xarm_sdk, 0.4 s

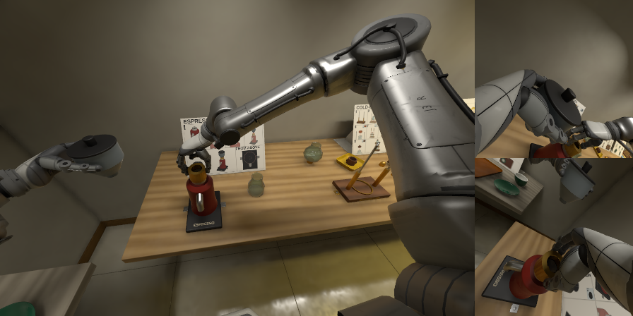R 564 33 221, 0 -1 -100, 26 97 -1, 53, tips 13 15 134, 26 84 135, 7 84 135, -11 46 60. L 563 280 338, 15 -98 -15, -99 -15 0, 98, tips 9 6 133, 26 -109 135, 7 -107 135, -11 -107 132. Base. Head -13 39. Camera 138 -17 608, 76 -17 -63, -22 -98 0
right.set_servo_cartesian([564.1, 33.5, 221.0, -179.4, 0.0, 165.1])
right.set_gripper_position(432)
right.move_thumb(12.7, 15.1, 134.1)
right.move_index(26.2, 83.9, 135.4)
right.move_middle(6.9, 84.0, 135.1)
right.move_ring(-11.1, 46.0, 60.3)
left.set_servo_cartesian([562.6, 280.3, 337.9, -179.7, -81.6, -81.6])
left.set_gripper_position(801)
left.move_thumb(9.4, 6.0, 133.4)
left.move_index(25.6, -108.9, 134.7)
left.move_middle(6.9, -106.9, 135.4)
left.move_ring(-11.0, -106.8, 132.1)
base.move(0.0, 0.0, 0.0)
head.move(-12.6, 39.1)

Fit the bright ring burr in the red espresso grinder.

right.set_servo_cartesian([562.9, 32.8, 220.0, -179.6, 0.2, 134.0])
right.set_gripper_position(308)
right.move_thumb(13.8, 43.3, 128.1)
right.move_index(24.3, 70.9, 133.3)
right.move_middle(7.1, 73.1, 132.0)
right.move_ring(-11.1, 47.1, 60.1)
left.set_servo_cartesian([563.3, 280.1, 338.1, -179.7, -81.5, -81.5])
left.set_gripper_position(678)
left.move_thumb(6.4, -38.0, 133.4)
left.move_index(24.9, -89.5, 137.8)
left.move_middle(6.0, -88.5, 134.5)
left.move_ring(-10.7, -100.8, 132.9)
base.move(0.0, -0.1, 0.0)
